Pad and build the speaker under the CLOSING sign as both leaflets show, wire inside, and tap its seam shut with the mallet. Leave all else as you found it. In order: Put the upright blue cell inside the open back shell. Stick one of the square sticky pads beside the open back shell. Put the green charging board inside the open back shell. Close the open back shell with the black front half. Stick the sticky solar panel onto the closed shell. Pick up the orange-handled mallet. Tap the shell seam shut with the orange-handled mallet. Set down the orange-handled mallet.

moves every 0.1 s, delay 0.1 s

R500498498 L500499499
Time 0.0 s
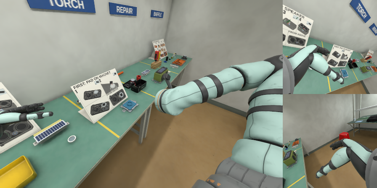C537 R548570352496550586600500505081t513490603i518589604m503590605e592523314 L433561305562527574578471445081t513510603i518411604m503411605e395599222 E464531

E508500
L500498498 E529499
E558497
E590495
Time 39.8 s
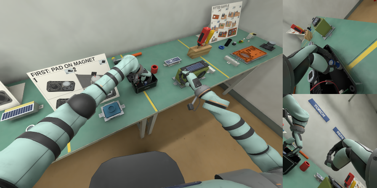C554 R550596347464557574474418551000t514533590i516543591m505537557e614603243 L509627364499600500410499456012t513475604i520452606m505451606e450580293 E492547

Lm501502499
Lt501494499
Lm500502499
Lt501492498
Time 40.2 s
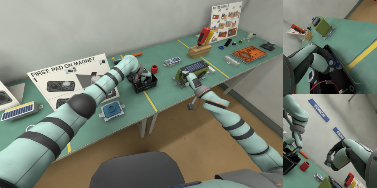C554 R550596347464557574474418551000t514533590i516543591m505537557e614603244 L509627364499600501410499456012t513476604i520452606m506451605e450580293 E492547

Lt501495499i499503499m500501500
Lt500499500i500501500m501500500
Lt500501500i500499500m500499500
Lt500502500i500498500m500498500
Lt500502500i500498500m500497500
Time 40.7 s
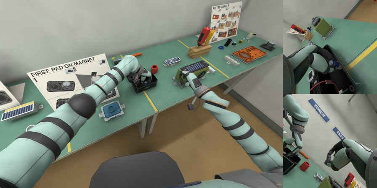C554 R550596347464557574474418551000t514533590i516543591m505537557e614603244 L509627364499600500410499456014t512477605i520451606m506450605e450580293 E492547

Lt500503500i500497500m500497500
Lt500503500i500492500m500494500
Lt500501500i500493500
Lt501499500i500496500
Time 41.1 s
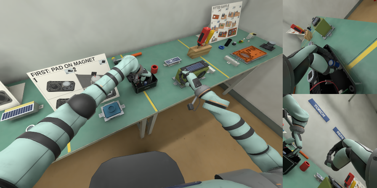C554 R550596347464557574474418551000t514533590i516543591m505537557e614603243 L509627364499600500410499456022t512480605i520445606m506445605e450580293 E492547

hold
hold
Ri501498499 L499497499
L499493498
Ri500498499 L499488498
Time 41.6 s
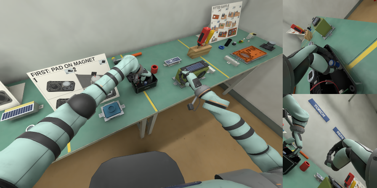C554 R550596347464557574474418551000t514533590i517542591m505537557e614603243 L509626364499600500410499456023t513479605i520443606m506443606e450580293 E492547

L499481499
L499474498
L498466498500499499500
L494460500500498499500
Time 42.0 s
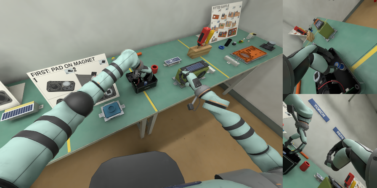C554 R550596347464557574474418551000t514533590i516542591m505537557e614603243 L509617363499600501410499455023t513479605i520443606m506443606e448578294 E492547

L487459502499495497500
L479460503499489494500
L474462504500485492500
L471466503500485491500
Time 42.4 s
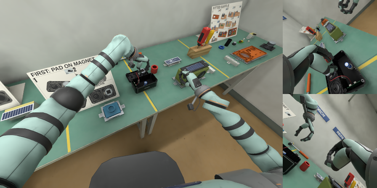C554 R550596347464557574474418551000t514533590i516542591m505537557e614603243 L503600365505600501417505445023t513479605i520443606m506443606e441574296 E492547

L470469502500484491500
L470471501500484492500
L470472499500484492500
L470474498501484493500
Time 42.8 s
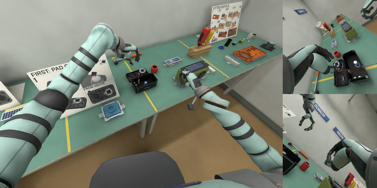C554 R550596347464557574474418551000t514533590i516542591m505537557e614602243 L490587366518598504434515426023t513479605i520443606m506443606e428575294 E492547

L470475498502484493500
L470476497502484493500
L469477496502484494500
L468479495503483495500
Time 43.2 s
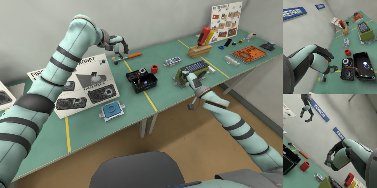C554 R551596347464557574474418551000t514533590i516542591m505537557e614602243 L477576366526596512457523413023t513479605i520443606m506443606e417576291 E492547

L468479494504483495500
Ri501499499 L468480493504484495500
Rt501501499 L467482492505484496500
L467484490505484496500
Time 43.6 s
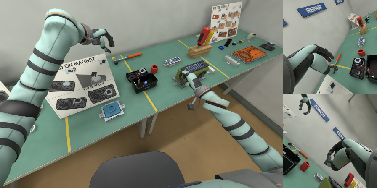C554 R551596347464557574474418551000t514533590i517542591m505537557e614602244 L463567364529592526483531407023t513479605i520443606m506443606e407576286 E492547

L466485489506484497500
L465487487507484498500
L463489485508484499500
L460492483509484501500
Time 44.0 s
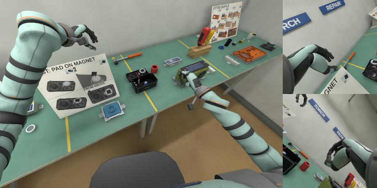C554 R551596347464557574474418551000t515533589i517542591m505537557e614602244 L448561360524587542508541409023t513479605i520443606m506443606e398578280 E492547

L459495480510486502500
L457499478511487503500
L456503475511489504500
Rt500502500i500498499 L457507473511492505500
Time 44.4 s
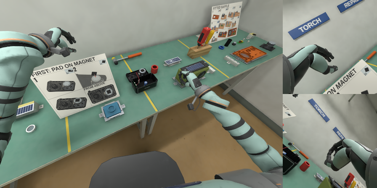C554 R551596347464557574474418551000t515533589i517542591m505537557e614602244 L429560351512579560525556421023t513479605i520443606m506443606e389583268 E492547

L458511472511494506500
L459514471510496507500
L461517471509499507500
L463520470508502507500
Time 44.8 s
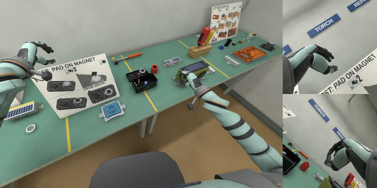C554 R551596347464557574474418551000t514533590i517542591m505537557e614602244 L410565340500569572525570433023t513479605i520443606m506443606e380590244 E492547

L463522469507504507500
L464523469507506507500
L466525470506507506500
L467527470504508505500
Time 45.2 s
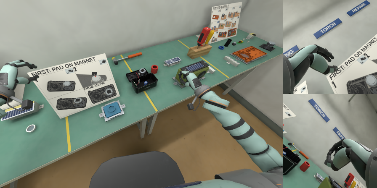C554 R551596347464557574474418551000t514533590i517542591m505537557e614602244 L394574326499561579512579440023t513479605i520443606m506443606e377591214 E492547

L469528469503509505500
L471529469503510504500
L474529471502510503500
L478526475500509503500
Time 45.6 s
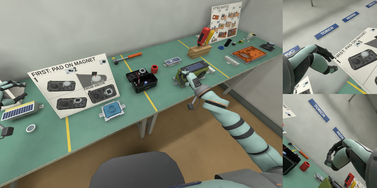C554 R551596347464557574474418551000t514533590i517542591m505537557e614603244 L381587313507557582498582443023t513479605i520443606m506443606e377582193 E492547

L484521481500507502500
L490513488500504501500
L495506494
hold
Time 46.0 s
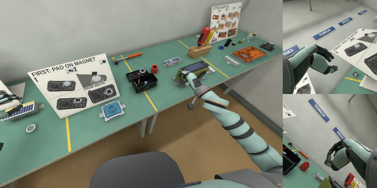C554 R551596347464557574474418551000t514533590i517542591m505537557e614603245 L375595306513557581491582444023t513479605i520443606m506443606e377574188 E492547

Rt500501499
L501498499500501500500
hold
Ri500499499
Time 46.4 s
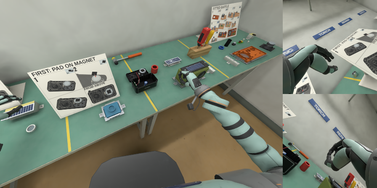C554 R551596347464557574474418551000t514533590i517542591m505537557e614603244 L375596306514557581490582443023t513479605i520443606m506443606e376574188 E492547

B500501501
B500506506
B500514513
B499522519
